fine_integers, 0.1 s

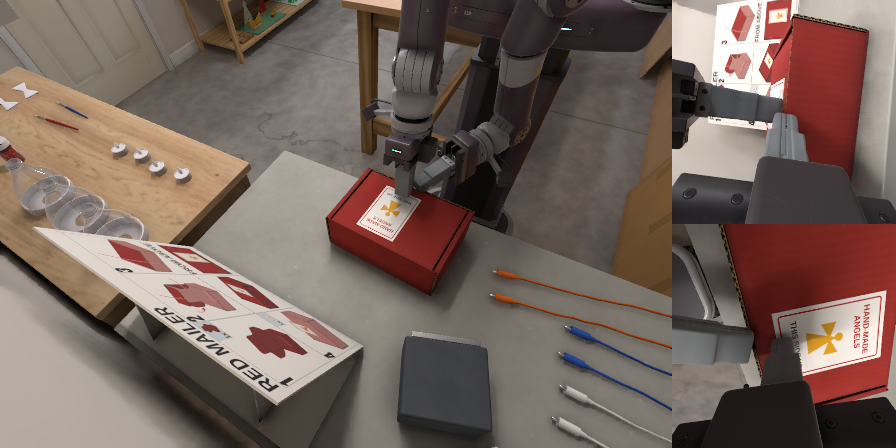R 472 -70 98, 20 6 -98, 98 -4 20, 0. L 433 -50 87, 87 -47 -15, -12 9 -99, 0. Base. Camera 906 90 615, -47 -36 -80, -52 85 -8
47169,-7018,9763,21769,21141,2890,0,43336,-4967,8719,-9916,17076,-14535,0,0,0,0

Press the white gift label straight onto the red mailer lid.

46495,-6990,9547,21960,21187,2622,0,43704,-5049,8606,-9952,17065,-14530,500,3,-3,1
